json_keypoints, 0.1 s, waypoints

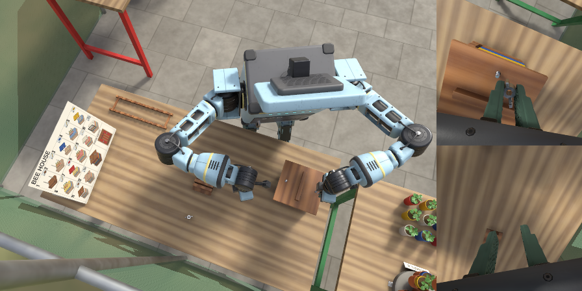R 415 -215 271, 1 -3 -100, 99 13 0, 34. L 443 125 222, 1 -1 -100, 96 -27 2, 16. Base. Camera 659 -291 1540, -34 -1 -94, 7 100 -3
{"right": {"points": [414.5, -211.8, 390.8, 388.6, -218.6, 270.8, 441.9, -211.8, 270.9]}, "left": {"points": [441.6, 126.4, 342.4, 460.6, 120.4, 222.7, 426.0, 130.3, 222.1]}, "base": [0.0, 0.0, 0.000]}

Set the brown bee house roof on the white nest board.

{"right": {"points": [418.7, -250.0, 399.6, 391.7, -250.0, 279.6, 445.3, -250.1, 279.5]}, "left": {"points": [422.8, 126.3, 329.9, 432.7, 123.2, 209.9, 413.3, 128.1, 209.8]}, "base": [-0.1, 0.2, 0.000]}
